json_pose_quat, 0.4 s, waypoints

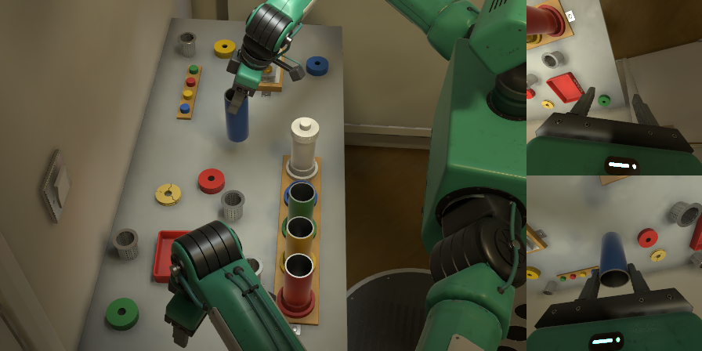R 564 -143 167, 34 3 -94, -9 100 0, 51. L 474 399 211, 17 -4 -99, 25 97 0, 71. Camera 267 815 1085, 15 -63 -76, -97 -24 1
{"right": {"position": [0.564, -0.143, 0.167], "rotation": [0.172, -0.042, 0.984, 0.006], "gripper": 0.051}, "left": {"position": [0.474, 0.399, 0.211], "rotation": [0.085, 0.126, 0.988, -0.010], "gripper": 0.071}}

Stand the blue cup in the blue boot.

{"right": {"position": [0.456, -0.045, 0.200], "rotation": [0.173, 0.154, 0.973, -0.029], "gripper": 0.044}, "left": {"position": [0.474, 0.399, 0.210]}}
